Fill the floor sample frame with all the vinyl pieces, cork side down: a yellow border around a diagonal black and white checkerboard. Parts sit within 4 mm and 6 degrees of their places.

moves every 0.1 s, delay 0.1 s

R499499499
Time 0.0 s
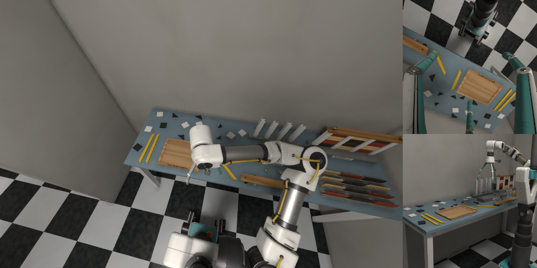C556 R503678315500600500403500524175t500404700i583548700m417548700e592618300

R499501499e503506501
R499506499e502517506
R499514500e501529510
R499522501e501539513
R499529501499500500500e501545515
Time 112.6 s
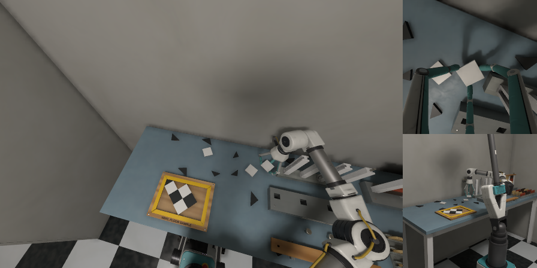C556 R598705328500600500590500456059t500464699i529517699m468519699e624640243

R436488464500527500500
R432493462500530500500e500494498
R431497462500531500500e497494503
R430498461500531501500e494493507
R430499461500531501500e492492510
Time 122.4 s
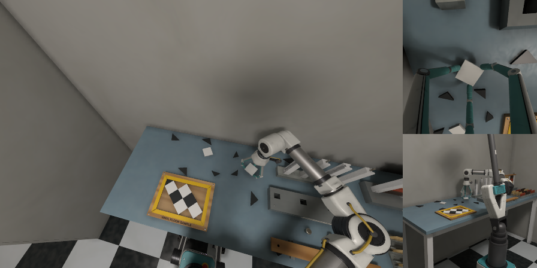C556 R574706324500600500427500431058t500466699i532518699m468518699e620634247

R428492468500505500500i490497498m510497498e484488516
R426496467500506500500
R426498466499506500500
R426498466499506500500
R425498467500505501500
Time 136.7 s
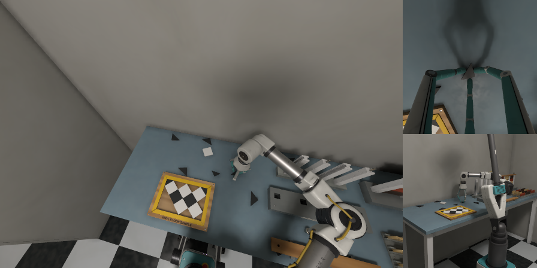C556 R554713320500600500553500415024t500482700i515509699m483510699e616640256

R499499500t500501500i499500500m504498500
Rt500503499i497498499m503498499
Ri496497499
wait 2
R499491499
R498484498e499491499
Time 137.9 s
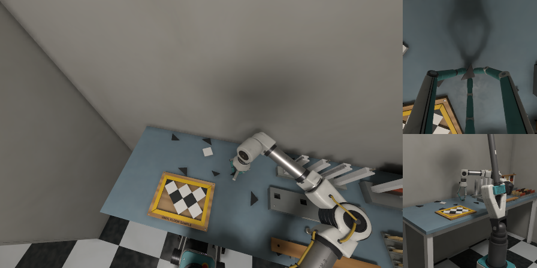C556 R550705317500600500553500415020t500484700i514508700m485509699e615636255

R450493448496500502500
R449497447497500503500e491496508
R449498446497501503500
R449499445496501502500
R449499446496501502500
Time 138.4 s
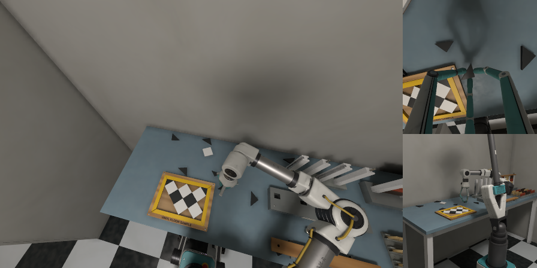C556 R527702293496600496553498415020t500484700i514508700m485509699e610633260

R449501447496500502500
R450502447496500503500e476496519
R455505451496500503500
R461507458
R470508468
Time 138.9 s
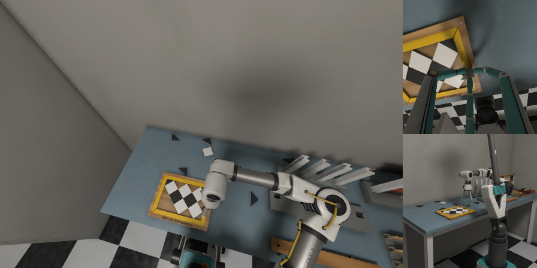C556 R507704271493599491553496415020t500484700i514508700m485509699e598630269

R479507478498500501500
R487505486
R493503492
hold
Ri497496498
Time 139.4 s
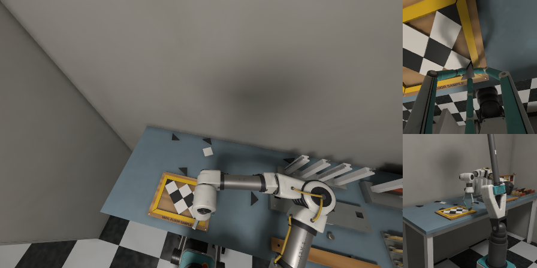C556 R500706263492599489553494415020t500484700i514508700m485509699e594631272

hold
hold
R499500499
R499502499
R499504499
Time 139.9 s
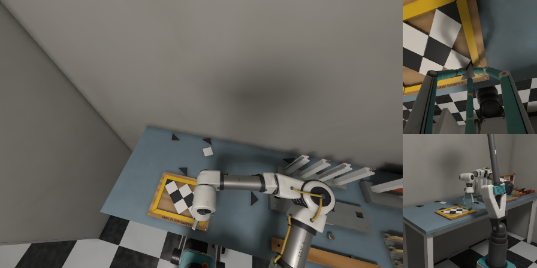C556 R500706263492599489553494415020t500483700i514508699m485509699e594631273

R499505500
R500503502
R501501503
R502500503
Rt500502499i497499499m502498499
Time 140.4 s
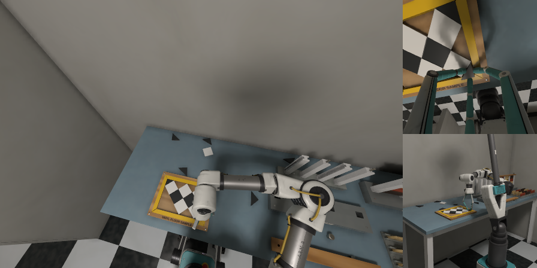C556 R500708264492599489553494415020t500483700i514508699m485509699e594632273

R499499500t500501500i499499500m501499500
R498498500t500499500i501500500m499500500
Rt500499500i501500500m499501500
R499498499t500498500i502501500m498501500
Rt500497500i502501500m498502500
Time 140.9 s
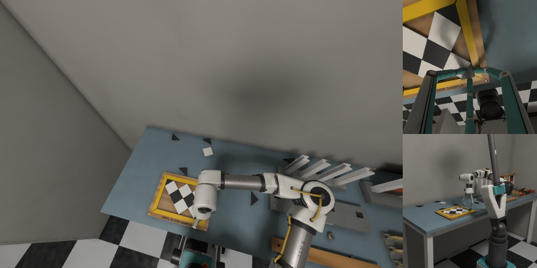C556 R501708264492599489553494415023t500482700i515508700m484509699e595632273

Ri502501500m499501500
hold
Ri501501500
R501497500t500496500i505503500m496502500
R506493502500498500500t500493500i506504500m494503500
R516490504501494500500i505503500
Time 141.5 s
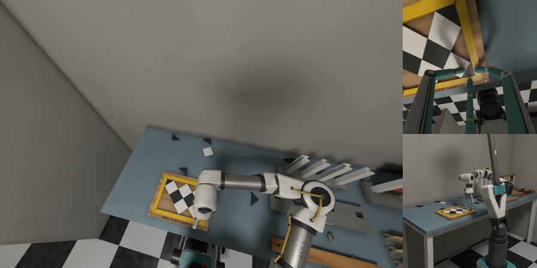C556 R501708264492599489553494415030t500478700i519511700m482511700e595632272

R527489507502491500500
R542491511503486500500e540505471
R555493516503482500500e549510462
R566496519504479500500e554514453
R571497520504478499500e553517449
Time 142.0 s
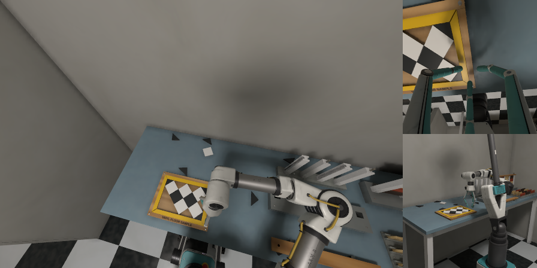C556 R517704269493599491567497426042t500472700i523513700m477513700e612634259

R572498519504477499500e548517447
R572499519504477498500e543515446
R572500519504477498500e537514446
R572500520505477498500
R568502519505478498500
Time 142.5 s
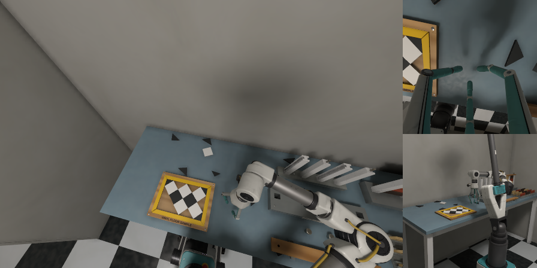C556 R548704278496600495588501452042t500472700i523513700m477513700e629641236

R561504516504480497500
R549506513503483497500
R536506510503487498500
R523505506502492498500
R512503503
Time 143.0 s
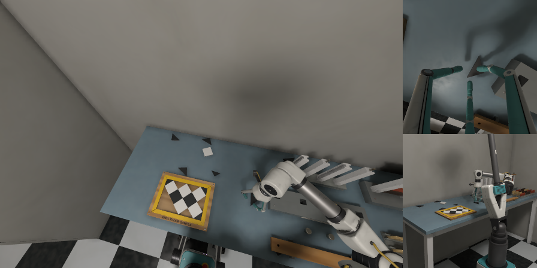C556 R571706285499600499597501476042t500472700i523513700m477513700e635645224

R505501501
hold
hold
hold
hold
R499505500
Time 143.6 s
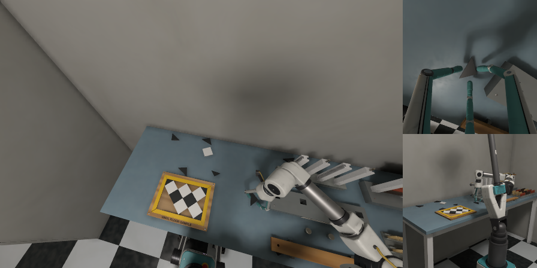C556 R573707285500600500597500478042t500472700i523513700m477513700e635645223

R499510500
R499514500
R499513499
R499509499
R499505499t500504500i497498500m503498500
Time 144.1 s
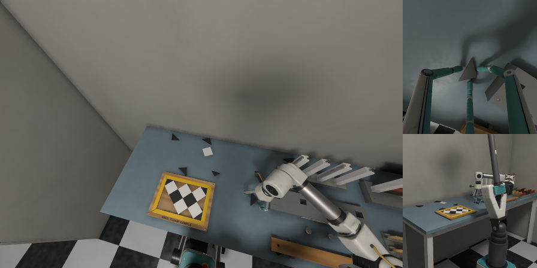C556 R573712285500600500597500478042t500472700i523513700m477513700e635647223

Rt500506500i495497500m505497500
R499499500t500506500
Rt500506500i495497500m505497500
Rt500506500i495497500m505497500
R499499499t500504499i496498499m504498499
Rm504498498
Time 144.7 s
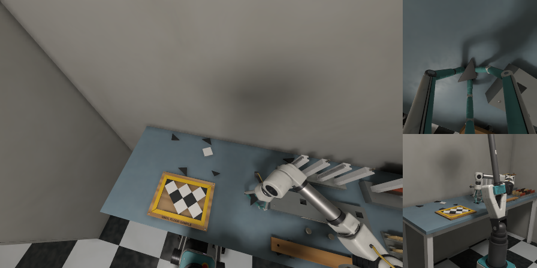C556 R573713286500600500597500478030t500479700i519511700m481511700e635648223

Rt500503498
hold
hold
hold
R499491499500499501500
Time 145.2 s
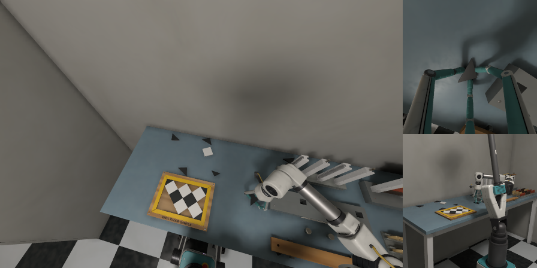C556 R573713286500600500597500478030t500479699i519511700m482511699e635648223

R497483499500500501500e500493498
R490477501500502501500
R480476503500507500500
R460478506500519501500
R441482509499531502500
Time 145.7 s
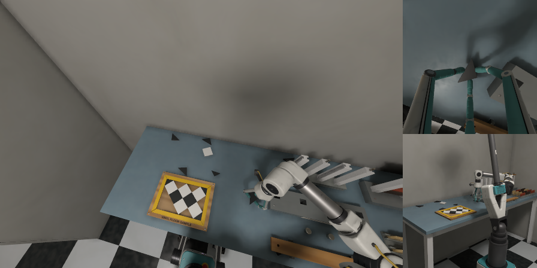C556 R569706286499600500596501473030t500479699i519511700m482511699e634645224

R428488511499539503500e472486554
R422494512498543503500e466484557
R422498512498544503500
R421498511497544503500
R422499511497544503500
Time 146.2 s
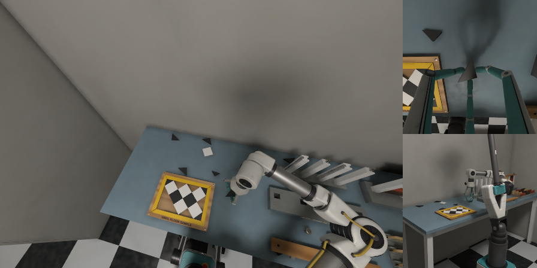C556 R540702291496600499566502425030t500479699i519511700m482511699e622638247

R422499511497544503500i496497498m503497499e451489548
R422500512496544503500e448488544
R423501511496543503500
R430504510496540503500
R439506509497535503500
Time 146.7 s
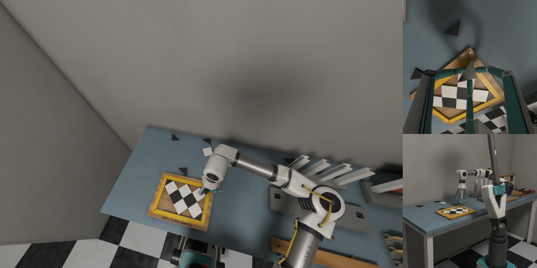C556 R507703296491600497509498400030t500479699i518511699m481510699e600632268

R454507507498527502500
R467507504498518502500
R480505502499510501500
R489503501
hold
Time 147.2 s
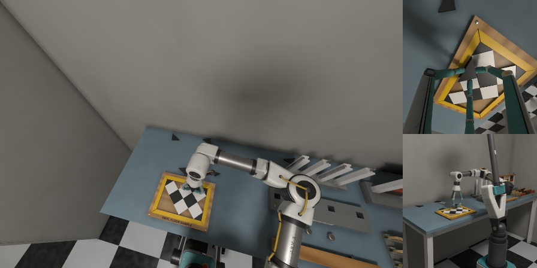C556 R491706299488599497477495403030t500479699i518511699m481510699e586631277

hold
hold
R499501499498499488500
R499502499495498478500
R497504500495498478500
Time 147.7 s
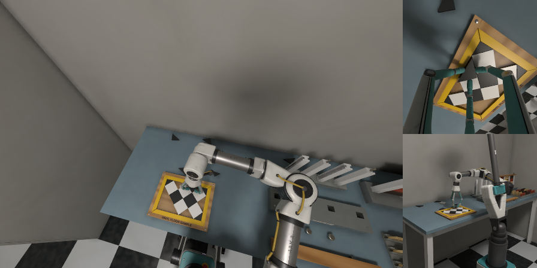C556 R491706299498600495477495403030t500479699i518511699m481510699e577629280

R497505500
R498504501
R497501502
hold
Rt500502500i497498499m503499499
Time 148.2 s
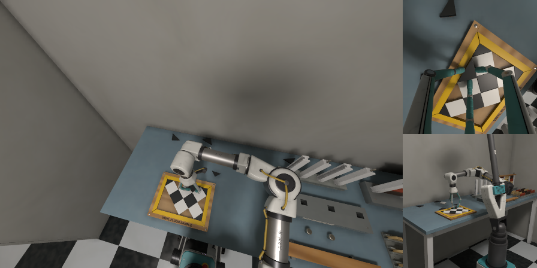C556 R491708299510599492477495403030t500479699i518511699m481511699e570628282

Rt500501500i499499500m501500500
R498498500t500499500i501500500m499500500
Ri501501500m499500500
R499498499t500498500i502501500m498501500
Rt500498500
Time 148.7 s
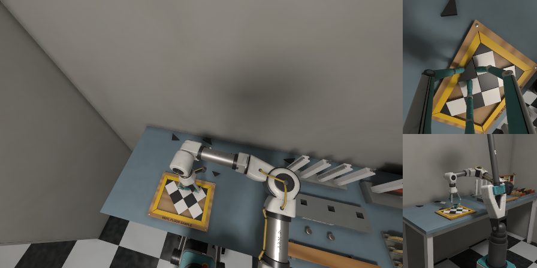C556 R491708299509599492477495403033t500477700i520512699m480511700e570628282

Rm498501500
hold
hold
R500495504t500495500i505503500m496503500
R503492510501500500500t500489500i510506500m491505500
R507489521501500501500t500485500i513508500m487507500
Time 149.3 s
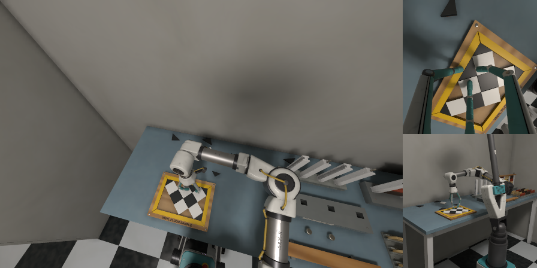C556 R491707299509599492477495403039t500474700i522513700m477513700e570628282

R512490532502500502500t500487500i512507500m488507500
R518492547502501502500
R523495558502501503500e508505499
R526497565503502503500
R527498568503502503500
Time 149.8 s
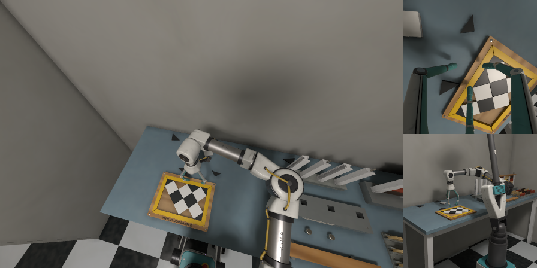C556 R497704315507600494477496403074t500457700i537522700m462522700e572628281

R527500568504502503500
R527502567504501503500
R525504561503501503500
R521505553503501502500
R515506540503501501500
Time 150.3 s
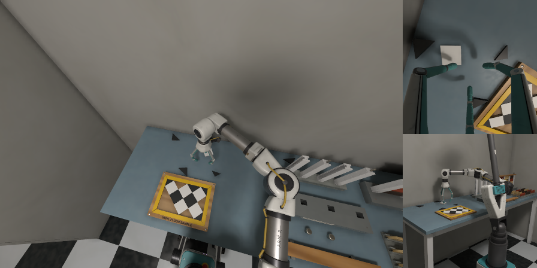C556 R509705346501600498475498403074t500457700i538522700m462522700e570634284

R510506528
R506504516
R503502508
R500501503
hold
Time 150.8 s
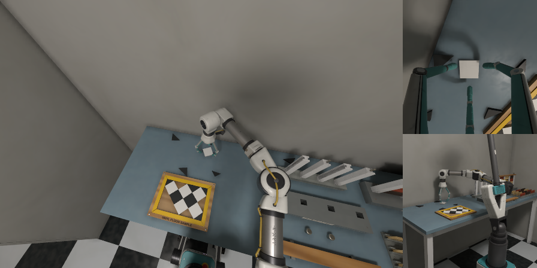C556 R513707356500600500474500403074t500457700i538522700m462522700e567636285

hold
hold
R499504499500500501500
R499510499
R499513499
R499513499
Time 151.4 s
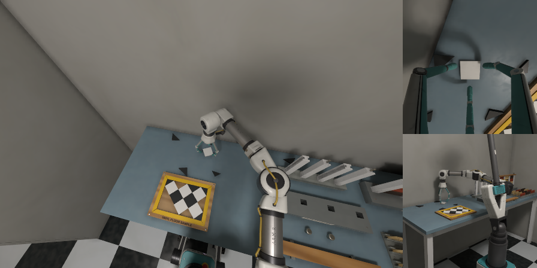C556 R513709357500600500474500403074t500457700i538522700m462522700e568637285

R499508499
R499505498t500503500i498498500m503499500
R499501499t500509500i493496500m507496500
Rt500512500i490494500m511494500
Rt500512500i489494500m511494500
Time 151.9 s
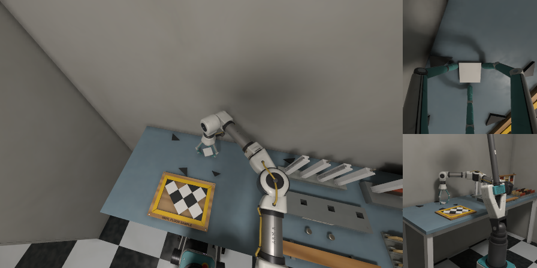C556 R513713356500600500474500403064t500463700i534520700m467519700e568639285

Rt500502499i497497499m502499499
Rt500505498i492493498m504497498
Ri491492497
Rt500509499i489491498m506497499
Ri490491498
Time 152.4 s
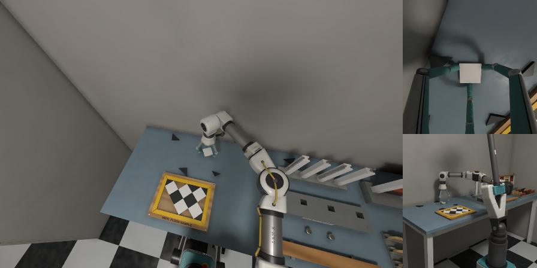C556 R513713356500600500474500403057t500465699i532520699m472516699e568639285

hold
hold
R499491499t500508498i491490498m506498499
R498483498
R494477492
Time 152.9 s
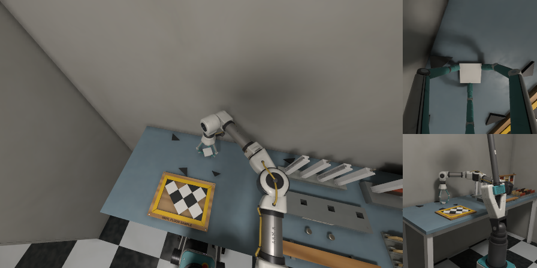C556 R513712356500600500474500403057t500465699i532520700m473516699e568639285

R488476484500499500500
R476479468500497500500
R465482454500495500500
R457488443500494500500
R455493440500493500500
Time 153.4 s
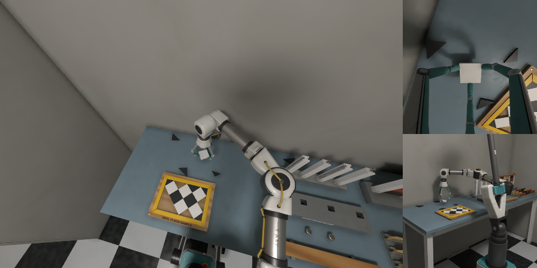C556 R503703343499600501479501402057t500465699i533520700m474516699e570632283

R454498438499493500500e495491499
R454499438499492500500
R453499438499493500500i491489498m504498500
R454499438499493500500
R454499438499493500500
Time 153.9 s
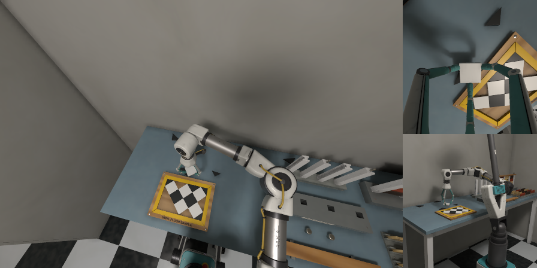C556 R485703320500600501488501401057t500465699i533519700m474516699e568628283

R454499438499492500500
R453500438500492500500
R454503440500493500500
R459506445500494500500
R465509452499495501500
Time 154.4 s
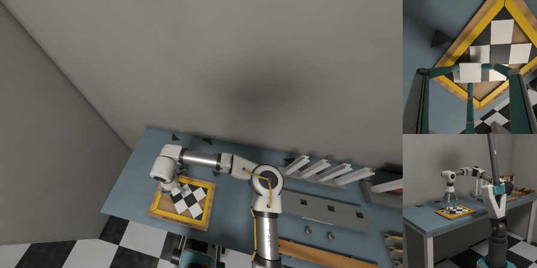C556 R465704292500600501500501400057t500465699i533519700m474516700e553625285

R473510464499496501500
R481510475499497501500
R488507485
R494504492i490491497m503498499
R497501496
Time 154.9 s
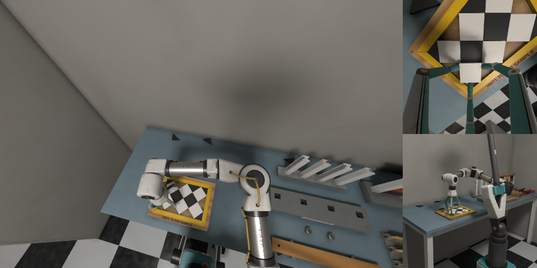C556 R457707282499600500504500400057t500465699i533519700m474516700e546626285

hold
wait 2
R499501499500501500500
R499502499499502500500
R499504499
R499504500500502500500
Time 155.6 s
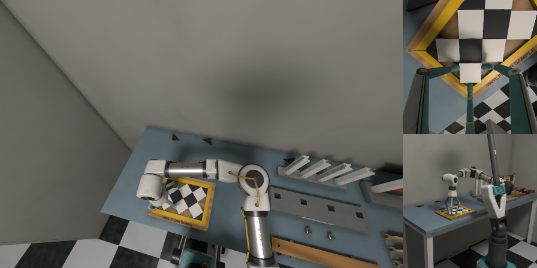C556 R457708281499600499503499400057t500465699i533519699m474516699e546627286

R499504500
R499504499
hold
R499502499
R499502499
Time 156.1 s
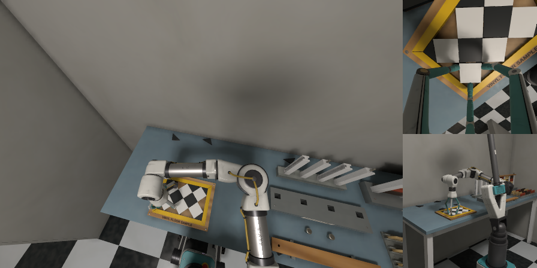C556 R456710281499600499501499400057t500465699i533519699m474516699e546628286

R499503499t500506499i492493498m502499499
R499501499t500502500i497498500m501500500
R499499500t500499500i501500500m499500500
Rt500499500i501500500m499501500
Rt500498500i502500500m498501500
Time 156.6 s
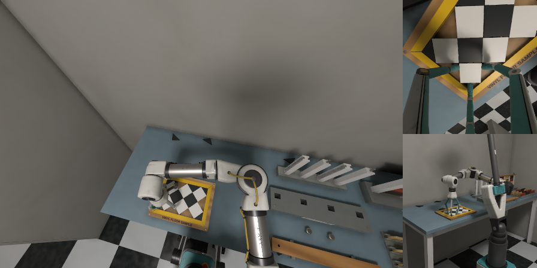C556 R456711281499600499501499400059t500464699i534520700m473517699e545628286

Rt500498500i502501500m498501500
R500499499t500495500i504502500m494503500
Rt500496500m493504500
Ri501500500m494503500
R499499499i498499500
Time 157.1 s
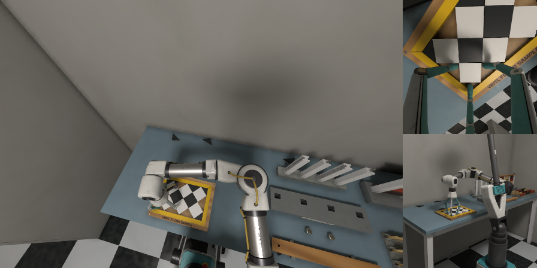C556 R457711281499600499501499400070t500459699i538522700m467520699e546628286

R499498499i498499500
R499491499
R500485501
R503483508
R508485517500499500500t500503500i497499500m502498500
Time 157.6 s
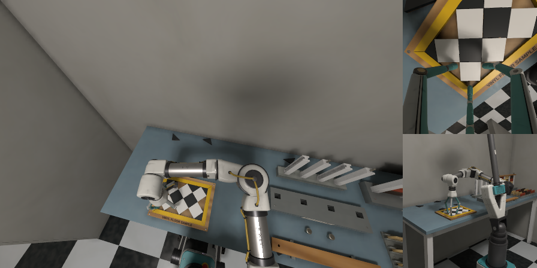C556 R457708282499600499501499400071t500458699i537521700m464521699e546627286

R515490533500498500500t500508500i493496500m507495500
R522493546500497499500t500502500i498498500m502498500
R526496556500496499500t500506499i492495499m508495499
R528497559501496499500t500504500i496498500m503498500
R528499559501496500500i496498500m504498500e517505500
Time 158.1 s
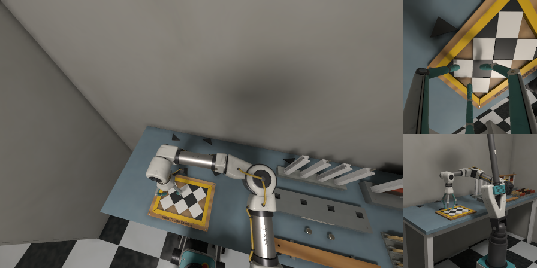C556 R466704301499600499506499400052t500467699i528516699m472516699e554628285

R528502558501496499500i497498500m503499500e512507501
R525504553501496499500t500506499i491495498m509495498
R521506546t500502500i498499500m502499500
R516506534501498500500i503502501m497502501
R511506524
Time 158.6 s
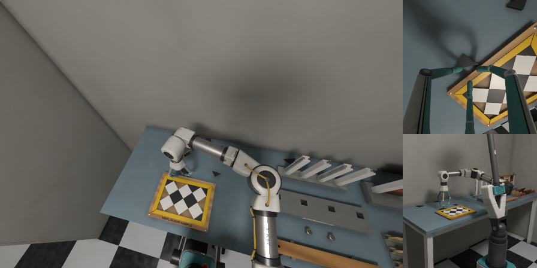C556 R475705321500600499510499401042t500471699i523513699m477513699e557630285

R506504514501499500500t500499500
R503502507m499500500
hold
hold
hold
hold
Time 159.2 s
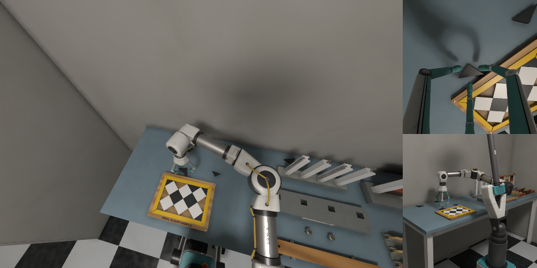C556 R478707326500600500511500401049t500469699i527516700m473515699e558632285

R498505499
R498511499
R498515499
R499513499
R499509499
Rt500502500i497498500m502499500
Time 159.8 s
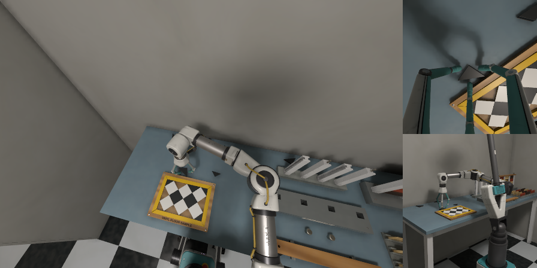C556 R478711326500600500511500401049t500469699i527516700m473515699e558634286

Rt500505500i495497500m504498500
Rm504498500
Rt500504500i495497500m504498500
Rt500504500i495497500m504498500
Rt500504500i495497500m504498500
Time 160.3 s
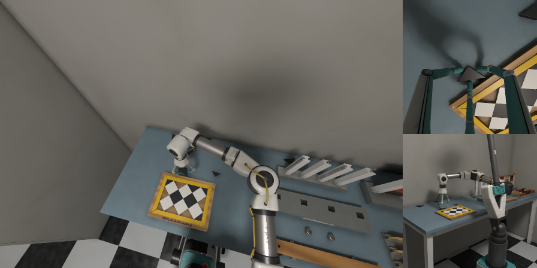C556 R478712326500600500511500401038t500475699i521512700m478513699e558635286

Rt500504500i495497500m504498500
Rt500504500i499500500m501500500
Rt500502499i495497498m504498498
hold
Rm505497499
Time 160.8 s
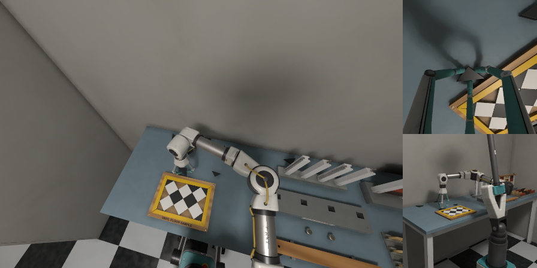C556 R478712326500600500511500401031t500479699i518510700m480512700e558635286

Ri497499499m504498499
hold
hold
R499491500
R498484499
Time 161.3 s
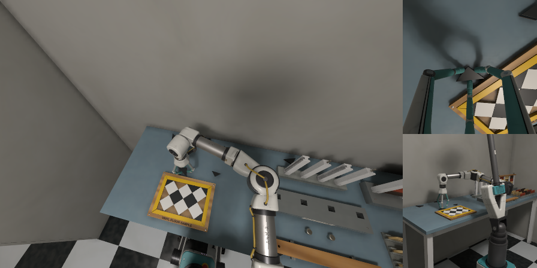C556 R478712326500600500511500401030t500478699i517510699m480511699e558635286

R494477493500505500500
R488476484499512499500
R477478468497526499500
R467483453496538498500
R460490442495546497500
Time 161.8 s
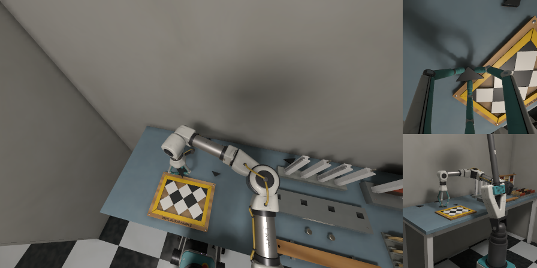C556 R472703317500600498486498401030t500478699i518510699m480511699e554629285

R458497438494549496500
R461503443495546496500
R466506451495541496500
R474507462496532497500
R481507473497523498500e487499499
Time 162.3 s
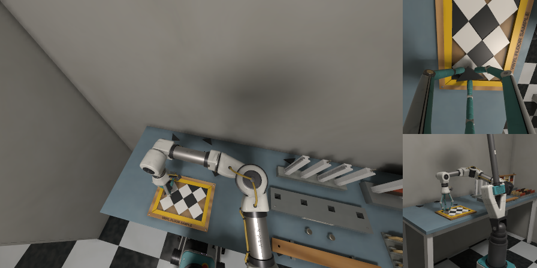C556 R458704296502600491434494425030t500478699i517510699m480511699e544626285

R489505484498513499500e492498499
R494503491e497498499
R497501495500502500500e498500500
Re500503501
R499499499
